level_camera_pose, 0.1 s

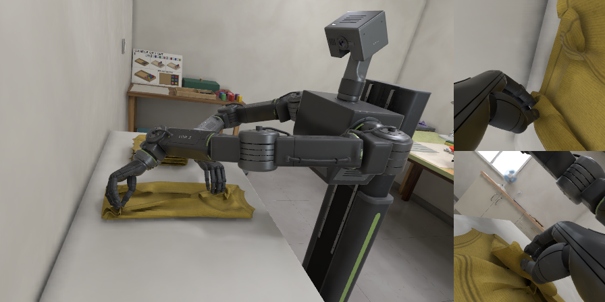R 40 427 735, 27 83 -49, 40 -56 -73, 0, tips 15 40 101, 19 50 106, 3 48 105, -11 43 103, -24 44 92. L -212 434 607, 15 79 -60, 97 0 24, 0, tips 15 -38 102, 18 -50 106, 5 -48 105, -11 -42 102, -23 -43 92. Base. Camera 472, 6 37 93, 99 -15 0
R510607434527583451540444427000t500500500i500500500m500500500r500500500l500500500 L447608402515579440597500524000t500500500i500500500m500500500r500500500l500500500 B500500500

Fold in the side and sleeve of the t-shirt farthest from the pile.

Rt502521488i498481492m501492496 L447609402515579440597500524000t502477487i499519491m499509496
